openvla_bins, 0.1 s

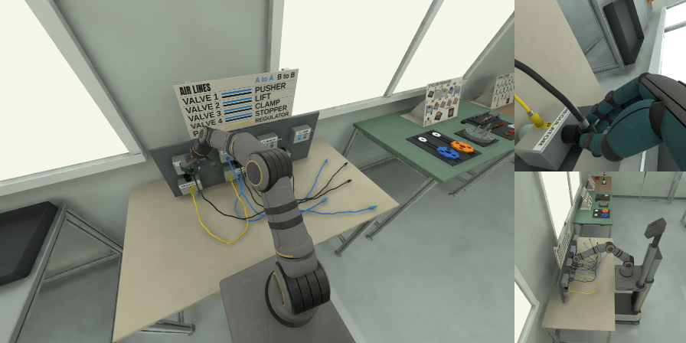R -284 -3 748, -12 42 90, -93 27 -25, 9, tips 13 27 104, 19 49 106, 5 48 105. Base. Camera 759, 0 -69 -72

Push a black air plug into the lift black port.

128 126 130 128 127 127 0 128 128 128 128 128 128 128 128 128 128 128 128
